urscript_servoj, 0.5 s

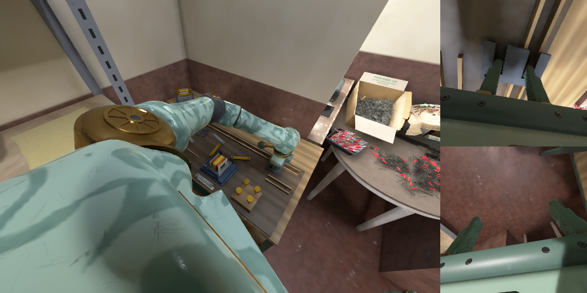R joints 66 47 -77 122 108 -114 110, 370 -187 976, 0 -1 -100, 0 100 -1, 110. L joints 65 44 -88 83 76 -75 3, 529 295 854, 25 9 -96, 89 38 26, 37. Torso joints 402. Base. Head 60 48. Camera 85 68 1437, 34 58 -74, 86 -51 0
servoj([1.1553, 0.8263, -1.3399, 2.1335, 1.8771, -1.9975, 1.9181]) # right
rq_move(0) # right
servoj([1.1426, 0.7621, -1.5421, 1.4521, 1.3332, -1.3086, 0.0549]) # left
rq_move(168) # left
set_torso([0.402])
set_base([0.000, 0.000, 0.0000])
set_head([1.0394, 0.8346])

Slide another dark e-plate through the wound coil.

servoj([1.1555, 0.8269, -1.3401, 2.1356, 1.8768, -1.9976, 1.9194]) # right
servoj([1.1486, 0.7910, -1.5401, 1.4996, 1.3508, -1.3299, 0.0714]) # left
rq_move(254) # left
set_base([0.000, 0.000, 0.0001])
set_head([1.0376, 0.8350])
